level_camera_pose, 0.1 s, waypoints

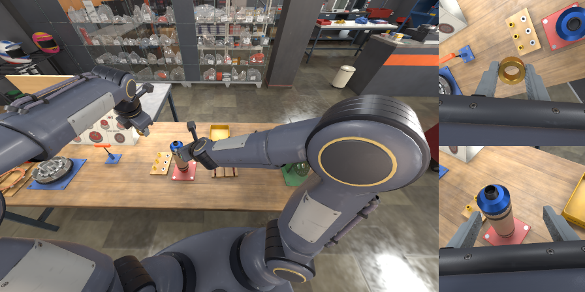R -134 462 404, -47 59 66, 82 0 58, 86. L -290 370 406, -20 93 31, 81 33 -48, 36. Base. Head -12 49. Camera 1499, 0 75 66, 100 0 0
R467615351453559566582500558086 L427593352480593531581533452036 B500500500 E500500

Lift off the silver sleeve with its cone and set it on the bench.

R459620351453559566582500558080 L417593349473586543575547453026 E505500
